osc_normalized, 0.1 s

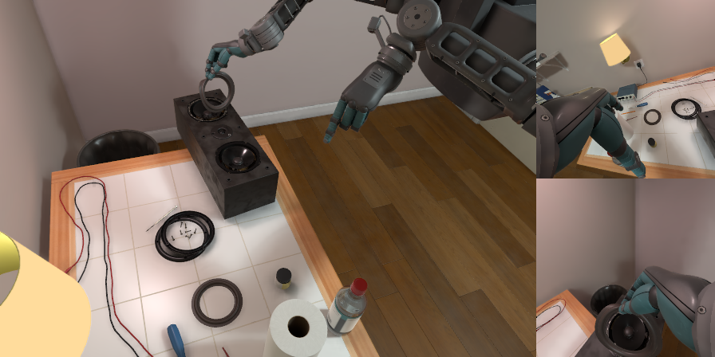R 674 -332 287, 54 22 -81, 38 -92 0, 0, tips 16 46 125, 16 59 126, 6 45 63, -10 43 56. L 520 185 467, 8 -5 -100, -89 -46 -5, 72, tips 15 12 123, 15 -106 124, 6 -44 75, -10 -40 66. Base. Camera 901 673 937, -28 -62 -73, -94 34 8

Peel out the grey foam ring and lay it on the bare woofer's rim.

[0.002, -0.005, 0.001, 0.000, 0.000, 0.000, 1.00, 0.000, 0.000, 0.000, 0.000, 0.000, 0.000, 0.000, 0.000, 0.000, 0.000, 0.000, 0.000, 0.000, 0.000, 0.000, 0.000, 0.000, 0.000, -0.49, 0.000, 0.000, 0.000, 0.000, 0.000, 0.000, 0.000, 0.000, 0.000, 0.000, 0.000, 0.000, 0.000, 0.000, 0.000]
